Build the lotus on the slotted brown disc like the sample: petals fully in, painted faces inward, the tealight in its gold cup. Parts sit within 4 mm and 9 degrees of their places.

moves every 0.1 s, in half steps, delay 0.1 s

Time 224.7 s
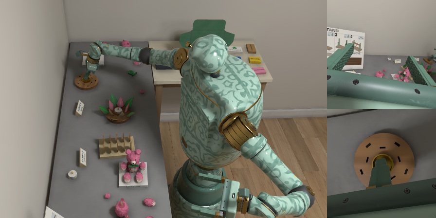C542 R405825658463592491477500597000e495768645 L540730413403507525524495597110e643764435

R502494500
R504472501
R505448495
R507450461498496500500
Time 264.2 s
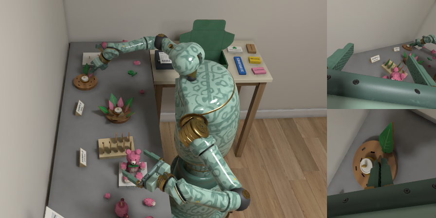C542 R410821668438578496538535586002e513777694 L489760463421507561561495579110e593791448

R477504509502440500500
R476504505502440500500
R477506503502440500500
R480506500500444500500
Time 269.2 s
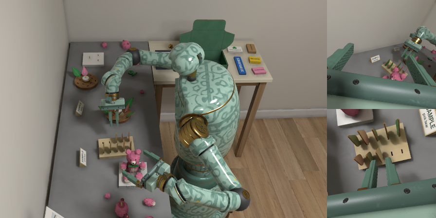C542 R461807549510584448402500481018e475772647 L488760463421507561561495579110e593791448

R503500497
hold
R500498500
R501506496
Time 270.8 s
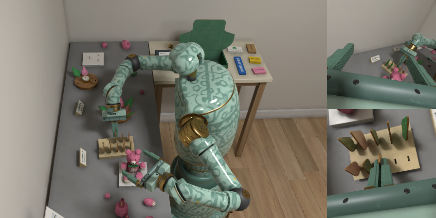C542 R463818544511584446402500480002e476779644 L488760463421507561561495579110e593791448

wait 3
R500472500
R500444502
R499422504
R497418514
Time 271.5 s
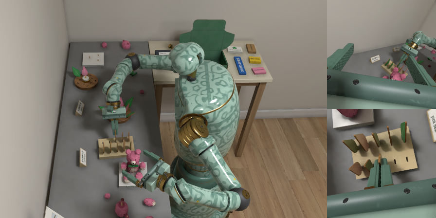C542 R462813544511584446402500480002e475776644 L488760463421507561561495579110e593791448

R486430546500510498500
R476448581501522494500
R468466608500536490500
R464476619499544487500
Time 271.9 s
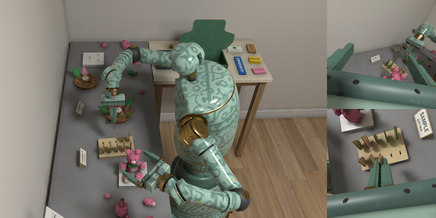C542 R459798556507584446400502491002e478768656 L488760463421507561561495579110e593791448

R460484624499548485500
R460490626498552483500
R460494626496554483500
R460498626496554483500
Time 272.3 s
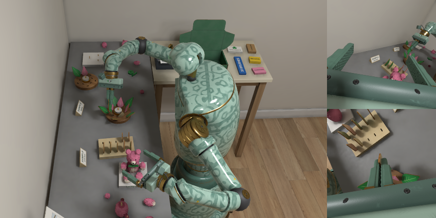C542 R450794582496582443405513527002e490768676 L488760463421507561561495579110e593791448

R458498624494556482500
R458498626490558481500
R459500628488560481500
R460500626485562482500
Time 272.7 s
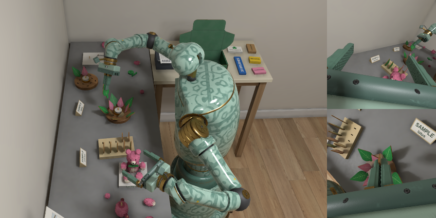C542 R441794608483580442426528561002e504769689 L488760463421507561561495579110e593791448

R458498626483560482500
R458498626482558482500
R460504624480556481500
R460510624479554483500
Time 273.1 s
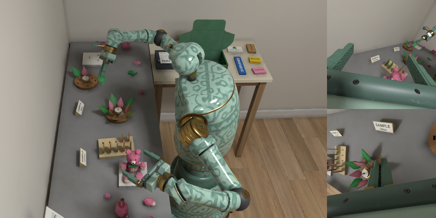C542 R432794635469576443462546581002e514770696 L488760463421507561561495579110e593791448

R460518624477550483500
R461528620477548485500
R462538619478546487500
R465548613478540487500
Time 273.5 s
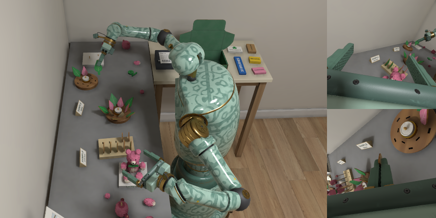C542 R423799661458571443498562578002e519772698 L488760463421507561561495579110e593791448

R466554597482532490500
R469558575487524493500
R478554536495514497500
R487546501
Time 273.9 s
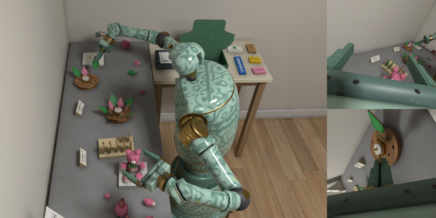C542 R417808678451567444518570569002e516775696 L488760463421507561561495579110e593791448

R494528489500500500500
R498510491
hold
hold
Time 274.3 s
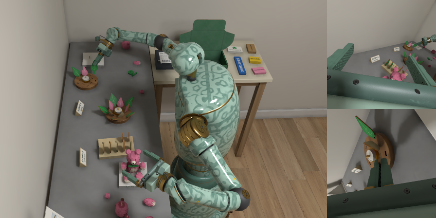C542 R416815678450567445520571568002e514778695 L488760463421507561561495579110e593791448

R487504501
R475512503502502502500
R475514503
R482512506500502500500
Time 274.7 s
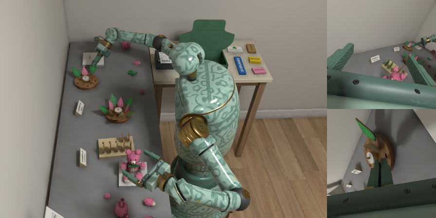C542 R412817679449567446520570568002e511779692 L488760463421507561561495579110e593791448

R490506506
R492504507
R493504505
R495506505502502502500
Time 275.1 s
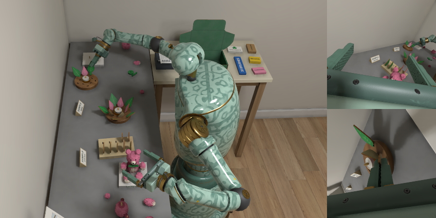C542 R410818680449567446520571568002e507779690 L488760463421507561561495579110e593791448

R502506500504510509500
R509504496506520518500
R514506493509524523500
R517508489509524523500
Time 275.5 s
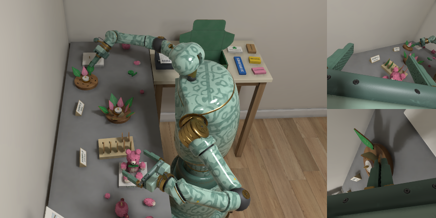C542 R411819680438563453521571568002e518781696 L489760463421507561561495579110e593791448

R512502490505514515500
hold
R502498498500500500500
R500500498
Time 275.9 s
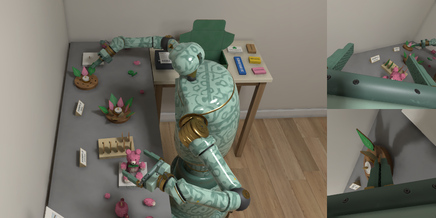C542 R412820678429559460520570568002e524781698 L488760463421507561561495579110e593791448

hold
hold
R500500498500502502500
R501502496499502504500
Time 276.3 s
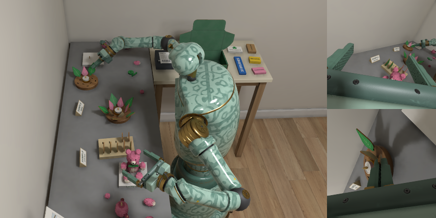C542 R412820678429558461520570568002e524781698 L488760463421507561561495579110e593791448

R494504499499494504500
R487504501500482502500
R481502504500472500500
R477502503500468500500
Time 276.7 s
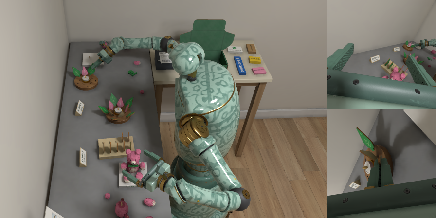C542 R411820678431557455514571569002e519783696 L489760463421507561561495579110e593791448

R477502501500472500500
R482502500500478502500
R492504498502492502500
R500506498502506502500
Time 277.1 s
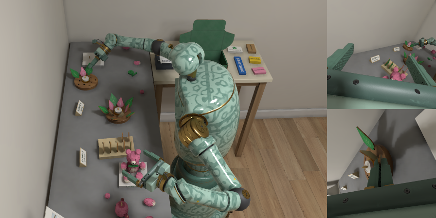C542 R407820678441557443501571570002e509784690 L488760463421507561561495579110e593791448

R505506497
hold
R502502500500502498500
hold
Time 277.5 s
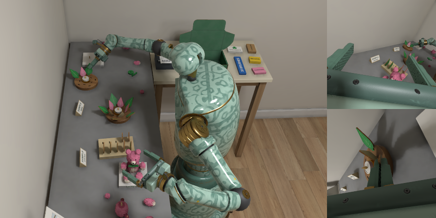C542 R407821678439556445502571570002e511784691 L488760463421507561561495579110e593791448

hold
R502502498502500500516
hold
hold
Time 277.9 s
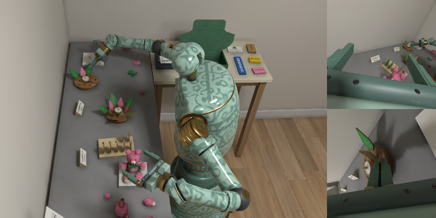C542 R407821678438557445503571570018e512784691 L488760463421507561561495579110e593791448

hold
R501494504
R510480521
R520464537
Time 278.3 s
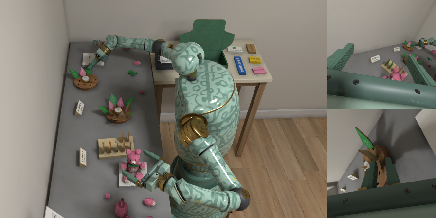C542 R408821679438557445503571570018e512784692 L488760463421507561561495579110e593791448

R531448544
R538438533502496500500
R543440481510488502500
R546452422520478504500
